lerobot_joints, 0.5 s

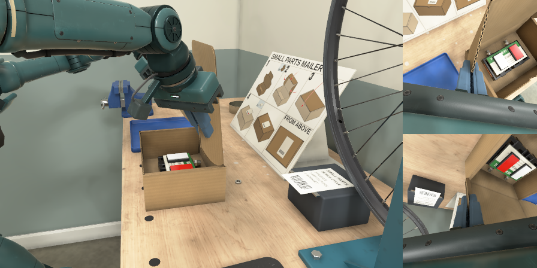R joints 133 40 -125 94 -62 52 0, 561 -163 182, 42 32 -85, -67 74 -6, 2. L joints 96 50 -76 101 -92 68 9, 559 155 181, 51 -41 -76, -67 -74 -6, 2. Torso joints 323. Base. Camera 431 -673 373, 22 91 -36, 97 -24 0
{"right_j1.pos": 133.1, "right_j2.pos": 40.2, "right_j3.pos": -125.5, "right_j4.pos": 93.9, "right_j5.pos": -62.2, "right_j6.pos": 52.5, "right_j7.pos": -0.1, "right_grip.pos": 2, "left_j1.pos": 96.4, "left_j2.pos": 50.0, "left_j3.pos": -76.4, "left_j4.pos": 100.5, "left_j5.pos": -91.8, "left_j6.pos": 67.6, "left_j7.pos": 9.1, "left_grip.pos": 2, "t1.pos": 322.8, "forward.pos": 0.0, "left.pos": 0.0, "turn_left.pos": 0.0}

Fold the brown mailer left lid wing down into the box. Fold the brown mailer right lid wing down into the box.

{"right_j1.pos": 135.7, "right_j2.pos": 38.6, "right_j3.pos": -125.5, "right_j4.pos": 106.5, "right_j5.pos": -84.9, "right_j6.pos": 51.0, "right_j7.pos": 43.5, "right_grip.pos": 0, "left_j1.pos": 98.8, "left_j2.pos": 47.3, "left_j3.pos": -80.6, "left_j4.pos": 113.4, "left_j5.pos": -112.6, "left_j6.pos": 72.6, "left_j7.pos": 47.0, "left_grip.pos": 0, "t1.pos": 323.6, "forward.pos": -0.1, "left.pos": 0.1, "turn_left.pos": 0.0}
